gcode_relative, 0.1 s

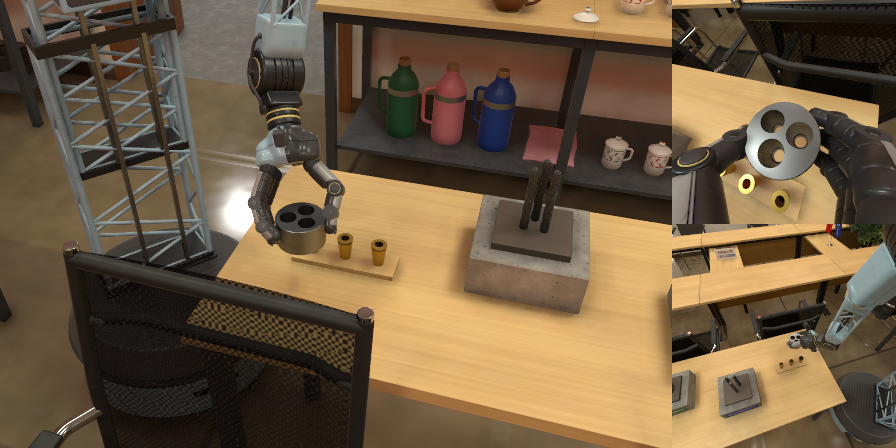R 704 79 135, 67 -24 -70, -52 -83 -20, 79, tips 0 -50 176, 30 39 178, 0 52 178, -30 45 178. Camera 1477 -339 822, -67 42 -61, 54 84 -1

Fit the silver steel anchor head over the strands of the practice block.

G91 G1 X8.3 Y17.6 Z9.8 A0.0 B0.0 C0.6 S63.8
